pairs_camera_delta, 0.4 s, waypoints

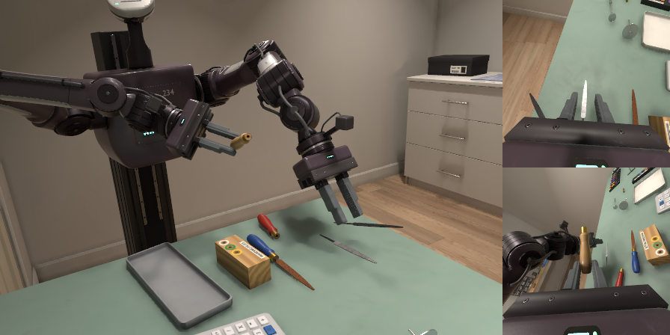R -37 -47 776, 91 32 -25, -39 87 -29, 21. L 176 85 716, 40 90 -20, -82 24 -52, 32. Camera 394, -7 -95 -32

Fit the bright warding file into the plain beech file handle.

R: position x=-1 y=-2 z=-1 rotation rx=-0.1 ry=+0.3 rz=-0.8 grip=-21 | L: position x=+1 y=+4 z=+2 rotation rx=-0.1 ry=+0.0 rz=+0.0
